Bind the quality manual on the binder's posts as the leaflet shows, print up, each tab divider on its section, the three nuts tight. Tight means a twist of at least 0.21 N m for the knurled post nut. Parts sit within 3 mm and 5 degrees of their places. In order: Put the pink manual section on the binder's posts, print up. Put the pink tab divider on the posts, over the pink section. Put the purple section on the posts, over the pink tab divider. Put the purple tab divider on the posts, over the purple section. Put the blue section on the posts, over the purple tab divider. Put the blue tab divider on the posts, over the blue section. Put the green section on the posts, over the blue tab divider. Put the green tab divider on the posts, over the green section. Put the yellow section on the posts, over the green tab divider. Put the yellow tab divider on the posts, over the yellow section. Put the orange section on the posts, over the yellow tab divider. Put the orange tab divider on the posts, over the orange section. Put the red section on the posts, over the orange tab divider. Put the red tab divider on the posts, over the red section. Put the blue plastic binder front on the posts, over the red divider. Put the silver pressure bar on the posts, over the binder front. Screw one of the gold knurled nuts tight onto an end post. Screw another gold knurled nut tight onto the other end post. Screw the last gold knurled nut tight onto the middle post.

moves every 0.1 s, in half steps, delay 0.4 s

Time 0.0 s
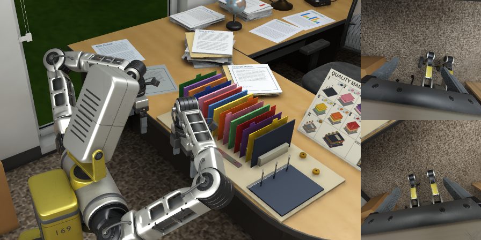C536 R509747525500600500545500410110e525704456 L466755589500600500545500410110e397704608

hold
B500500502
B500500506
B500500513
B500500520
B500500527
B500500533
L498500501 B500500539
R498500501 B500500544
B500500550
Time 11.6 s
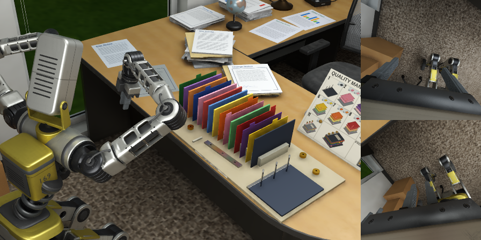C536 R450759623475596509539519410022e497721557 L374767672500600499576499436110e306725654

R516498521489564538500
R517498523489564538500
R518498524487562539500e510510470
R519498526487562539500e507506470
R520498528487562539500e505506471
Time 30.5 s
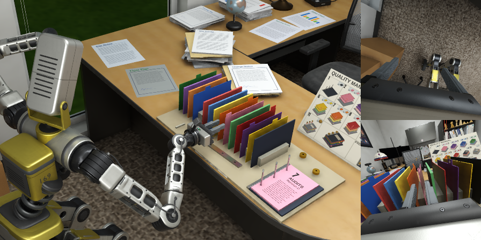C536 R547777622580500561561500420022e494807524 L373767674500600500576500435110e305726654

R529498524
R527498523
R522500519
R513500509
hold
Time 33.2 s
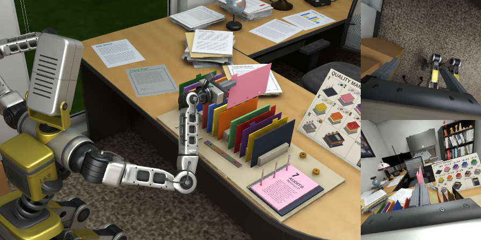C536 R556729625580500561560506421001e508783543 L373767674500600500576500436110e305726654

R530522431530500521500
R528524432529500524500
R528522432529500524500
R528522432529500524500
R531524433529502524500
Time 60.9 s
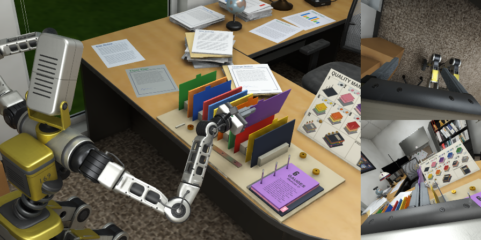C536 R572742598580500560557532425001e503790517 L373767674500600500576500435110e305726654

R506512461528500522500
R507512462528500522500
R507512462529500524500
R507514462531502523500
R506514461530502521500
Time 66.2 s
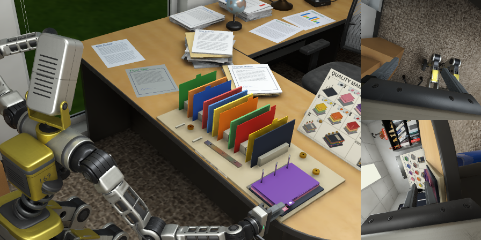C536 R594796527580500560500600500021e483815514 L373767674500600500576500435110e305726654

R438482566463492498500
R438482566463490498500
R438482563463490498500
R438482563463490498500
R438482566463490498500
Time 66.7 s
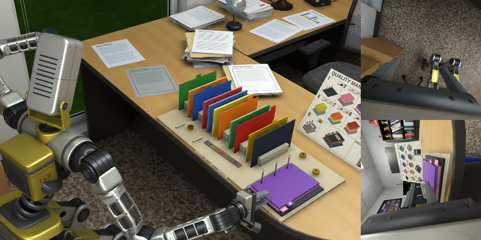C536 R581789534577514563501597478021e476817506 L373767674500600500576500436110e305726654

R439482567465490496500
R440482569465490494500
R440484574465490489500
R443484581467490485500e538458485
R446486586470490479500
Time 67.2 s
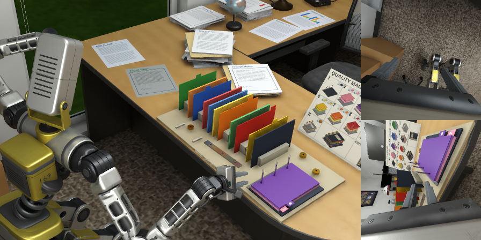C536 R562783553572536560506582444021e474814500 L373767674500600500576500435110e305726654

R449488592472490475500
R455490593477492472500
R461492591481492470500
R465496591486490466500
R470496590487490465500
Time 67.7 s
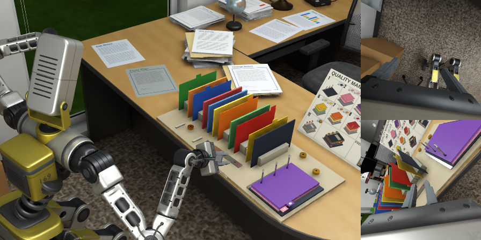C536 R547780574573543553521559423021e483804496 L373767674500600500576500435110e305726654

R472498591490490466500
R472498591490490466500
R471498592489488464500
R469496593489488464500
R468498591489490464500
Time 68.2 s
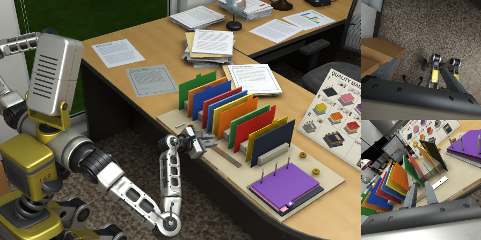C536 R538778598580529552541537417021e495796504 L373767674500600500576500435110e305726654

R470498590489492464500
R481498593491492470500
R494498591493494478500
R507498574496496486500
R513498551e501492539
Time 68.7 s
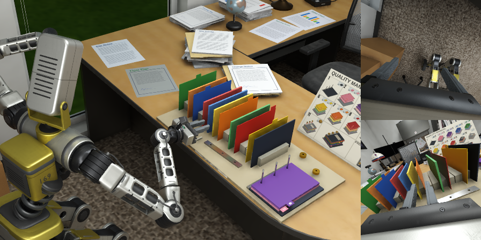C536 R531777623581509558557512418021e497804525 L373767674500600500576500435110e305726654

R511498524
hold
R500502500
hold
hold
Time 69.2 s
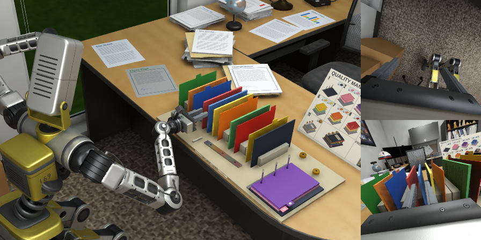C536 R531777642580500560560499420021e495806543 L373767674500600500576500435110e305726654

hold
R510500508
R521502515
R529502520
R531500523
R528500522
R523500518
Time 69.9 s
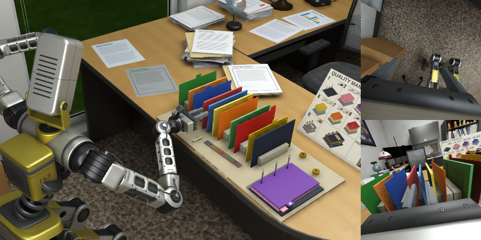C536 R531777642580500560560500420021e496806544 L373767674500600500576500435110e305726654

R514500510
hold
hold
R499500498500500500478
hold
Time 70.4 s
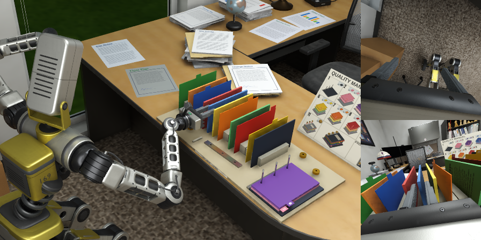C536 R539777648580500560560500420021e496804548 L373767674500600500576500435110e305726654

R500500500
hold
hold
hold
R500482500
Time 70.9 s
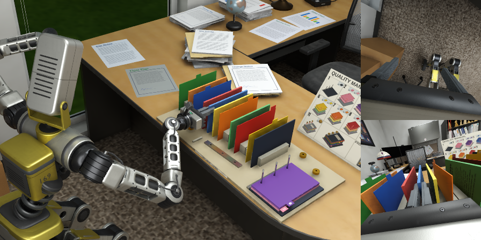C536 R540777648580500560560500420006e496804548 L373767674500600500576500435110e305726654

R500458500
R500426500e521466518
R500406500e524454523
R500392500
R500386500
R500386500
R501388497503500498500
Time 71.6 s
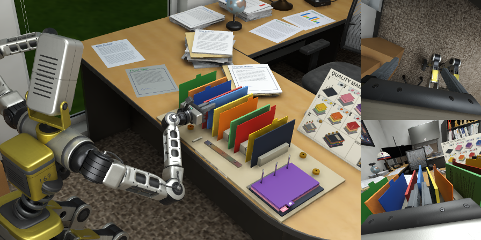C536 R540769648580501560560500420006e498801550 L373767674500600500576500436110e305726654

R506396487508500502500e514444522
R514412470513500506500
R528454444520500513500
R537498424526500519500
R543522416530500521500
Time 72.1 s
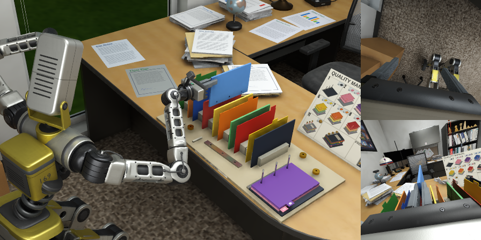C536 R540740648580500560560500420006e503786560 L373767674500600500576500435110e305726654

R542522414531500523500
R542522414531500523500
R542522414531502523500e497530428
R543522416531502523500e494528431
R541520415530502521500e488528436
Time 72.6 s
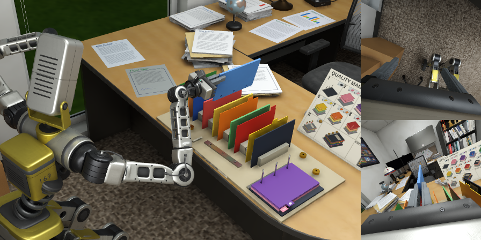C536 R547731633579500561559523423006e505785552 L373767674500600500576500435110e305726654

R542522414530502521500e482530442
R542522414531500523500
R543522416531500523500
R542522414531502523500
R542522414531502523500
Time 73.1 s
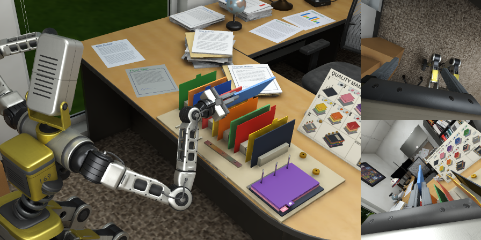C536 R558737610579500561551556434006e504794533 L373767674500600500576500435110e305727654

R543522416531502523500
R543522416529502524500
R542522414529500524500
R542522414531500523500
R543524416531502523500
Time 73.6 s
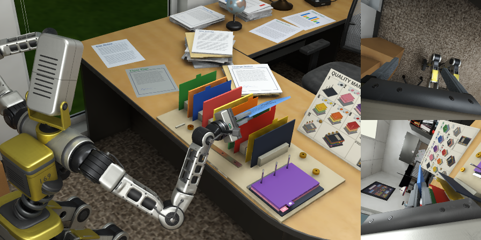C536 R568743589579500561538579452006e498802521 L373767674500600500576500435110e305727654

R543526416531502523500
R542534414528502522500
R543550418526500519500
R539566428521500515500
R536584444513502509500
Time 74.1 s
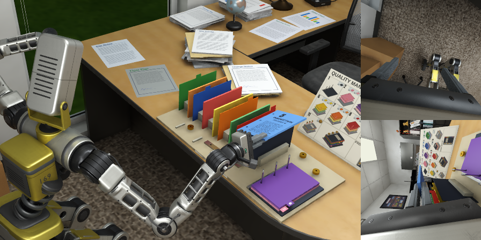C536 R580750564579500561516596479006e493806517 L373767674500600500576500435110e305727654

R528592458505502504500
R521586470
R517568478
R510546486
R504528495
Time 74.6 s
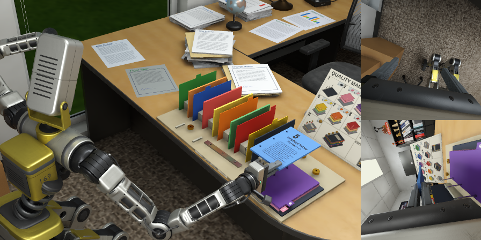C536 R591765544579500561501600499006e490809516 L373767674500600500576500435110e305727654

R500510500
R500502500
R500498500
hold
hold
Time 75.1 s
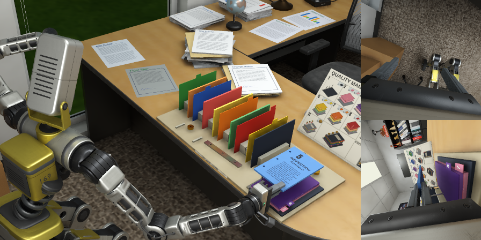C536 R594781539579500561500600499006e487813517 L373767674500600500576500435110e305726654

hold
R500496500
hold
hold
R498498501
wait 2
R500506500503500501500
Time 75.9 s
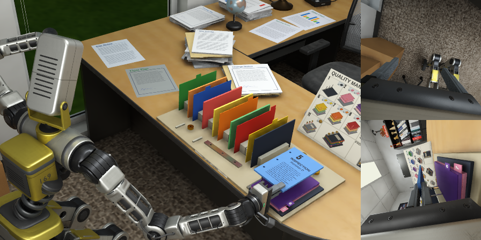C536 R594781539579500561500600499006e487813517 L373767674500600500576500435110e305726654

R500512500
R500514500
R500512500
hold
R500502500
hold
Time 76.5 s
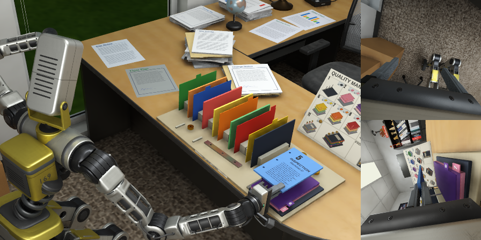C536 R594783539579500561499600500006e486813517 L373767674500600500576500435110e305726654

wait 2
R498510501
R498524501
R500538500
R500542500
R500538500
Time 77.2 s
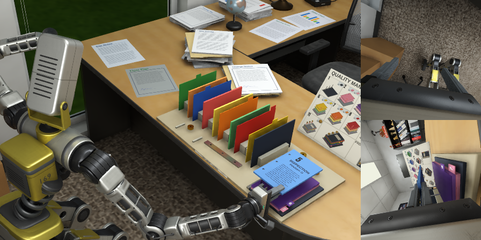C536 R594784539579500561500600500006e486814517 L373767674500600500576500435110e305726654

R500530500500500500510
R500516500500500500507
R500506500
hold
hold
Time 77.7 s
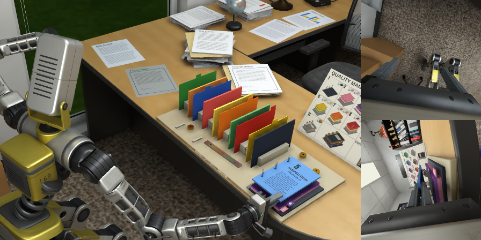C536 R594794539579500561500600500006e484817519 L373767674500600500576500435110e305726654

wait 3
R500500500
hold
hold
R501500483
R502500463
R503500446
R500496441500500500509
R483478451497500499500
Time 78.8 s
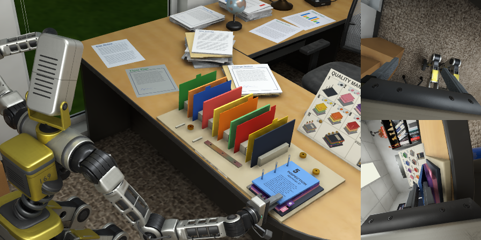C536 R594796539579500561500600500013e483817520 L373767674500600500576500435110e305726654

R461468473491498501500
R446464520481496500500
R443476563470494498500
R441484582466492498500 L500500500
R440484585464490499500
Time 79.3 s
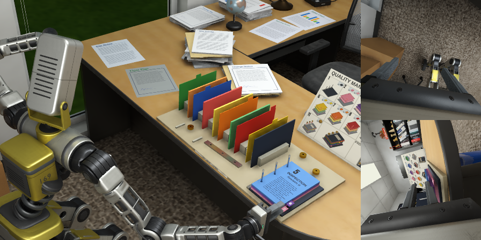C536 R592793526579501561500600499022e484815514 L373767674500600500576500435110e305726654

R440484585464490499500
R439482584465490496500
R439484584465490496500
R439484584464490499500
R441484582466490498500
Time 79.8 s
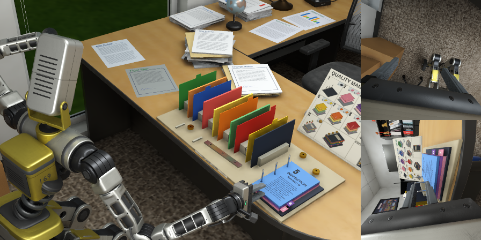C536 R578787541576516563501596474022e476818509 L373767674500600500576500435110e305726654

R439484584466490495500
R440486585467492493500
R441486587467492490500
R443488589471492485500
R445488589475492483500
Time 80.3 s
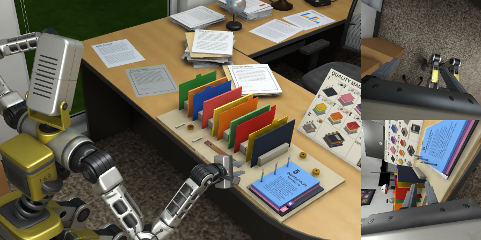C536 R561783566571537560507581442022e479815505 L373767674500600500576500435110e305726654

R445490589477490479500
R446492591478490476500
R446494594483490473500
R449496594486492471500
R449498594487490468500
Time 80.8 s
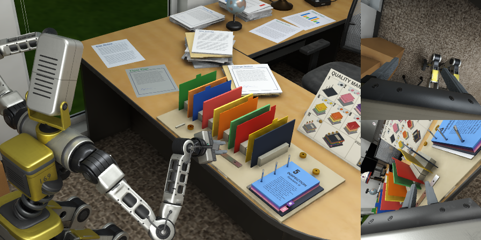C536 R546779589573544553520560423022e490805508 L373767674500600500576500435110e305726654

R449498594489490467500
R449500592489490467500
R451500590489490467500
R452498592489490464500
R450496593489490464500e487504570
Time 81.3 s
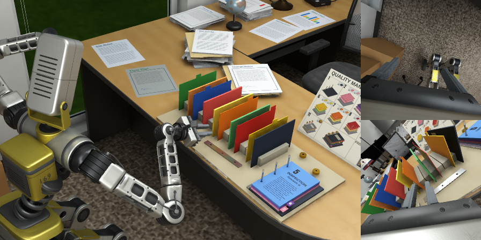C536 R534778611578533552538542417022e497804526 L373767674500600500576500435110e305726654

R449498592490490466500e485500566
R452498592491492468500e484496567
R466498592492494472500
R484498591494494480500
R502500570496496490500
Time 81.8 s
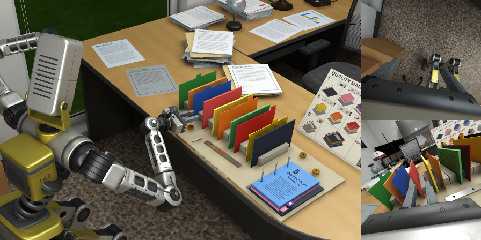C536 R520777639581512557555515418022e495807546 L373767674500600500576500435110e305726654

R511500547498498497500
R511500524
hold
hold
hold
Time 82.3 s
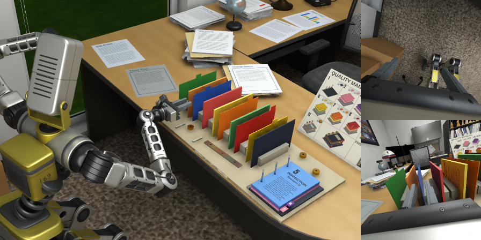C536 R515777661580500560560500420022e490805563 L373767674500600500576500435110e305726654

R502500499
hold
hold
R502500499
hold
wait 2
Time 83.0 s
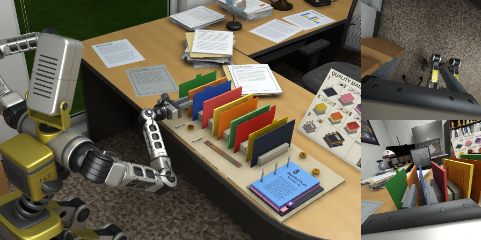C536 R516777662580500560560500420022e490804565 L373767674500600500576500435110e305726654

R509502506
R519502514
R527502523
R529500527
R528500522e506486510
R522500517e507486507
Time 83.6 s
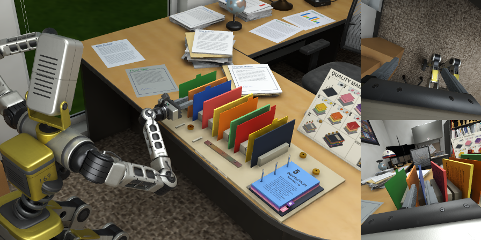C536 R517777663580500560560500420022e490804565 L373767674500600500576500435110e305726654

R513500509
R504500502
R500500500
R500500500500500500478
hold
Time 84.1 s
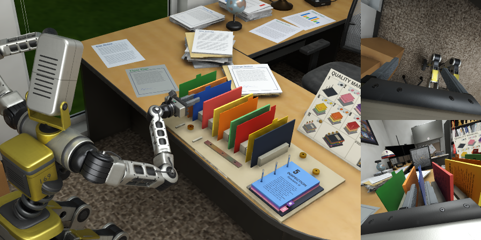C536 R524777668580500560560500420022e491801568 L373767674500600500576500435110e305727654

R500500500
hold
hold
hold
hold
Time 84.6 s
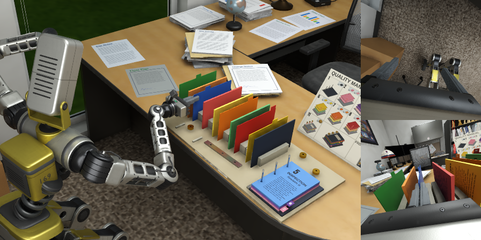C536 R524777669580500560560500420001e491800568 L373767674500600500576500435110e305726654

R500482500
R500460500
R500430500
R500410500
R500394500502500499500e514448526
R500390500e513442527
R502390499e509438530
R502394496e506444525
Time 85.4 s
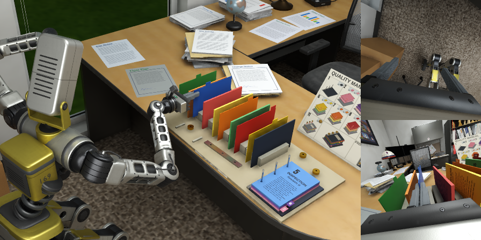C536 R524769669580500560560500420001e492797570 L373767674500600500576500435110e305727654

R513416473509500506500e512462504
R526446448519500514500
R538482426526500519500
R542508417529500520500
R546518412530500521500
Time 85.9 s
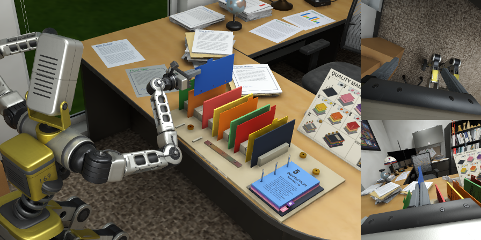C536 R525741668580500560560500420001e495782578 L373767674500600500576500435110e305726654

R546518412531500523500e517540430
R546518412529500524500
R546518412529500524500
R544518413531502523500
R544520413530502521500
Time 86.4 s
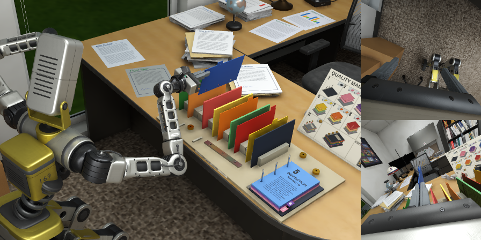C536 R534736649579500561558528424001e499788566 L373767674500600500576500435110e305726654

R546520412528500522500
R546518412529500524500e492526432
R546518412529502524500
R546518412529502524500
R544518413529500524500
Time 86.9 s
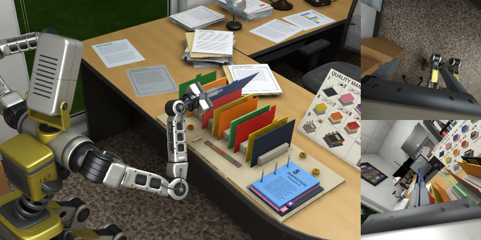C536 R545741626579500561549559436001e500798548 L373767674500600500576500435110e305727654

R544518413530500521500
R546520412530502521500
R546520412529502524500
R544518413529500524500
R546520412529500524500
